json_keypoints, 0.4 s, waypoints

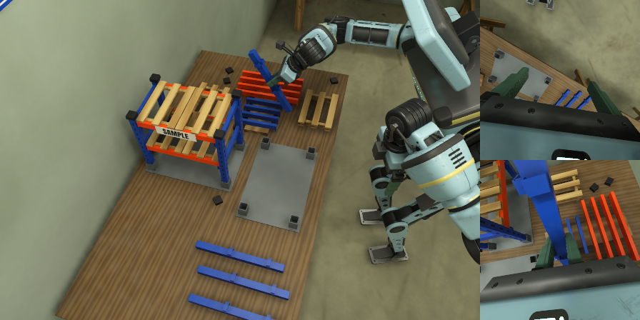R 621 -212 228, 59 -23 -77, -35 -94 1, 21. L 381 298 368, -1 0 -100, 1 100 0, 110. Base. Camera 742 818 1198, 1 -58 -82, -100 4 -4
{"right": {"points": [549.7, -184.9, 320.9, 627.8, -193.0, 227.8, 613.5, -231.8, 228.3]}, "left": {"points": [382.8, 298.0, 488.2, 381.8, 362.7, 368.0, 380.9, 232.8, 368.4]}, "base": [0.0, 0.0, 0.000]}

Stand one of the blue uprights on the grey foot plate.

{"right": {"points": [542.5, -70.8, 292.0, 646.6, -99.1, 238.5, 639.6, -117.9, 238.7]}, "left": {"points": [382.8, 298.4, 487.7, 381.8, 363.0, 367.5, 380.8, 233.0, 367.9]}, "base": [-0.2, -0.2, 0.000]}
